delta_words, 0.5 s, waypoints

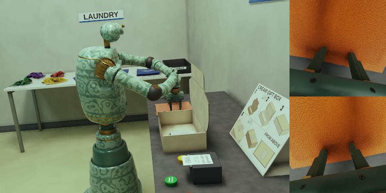R 157 615 1781, 0 100 -1, 100 0 1, 50. L 154 614 1962, -1 100 0, -100 -1 -2, 50. Base. Camera 638, -2 27 96, 100 8 0

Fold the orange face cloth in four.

R left 1 down 7 L down 7 B500500500
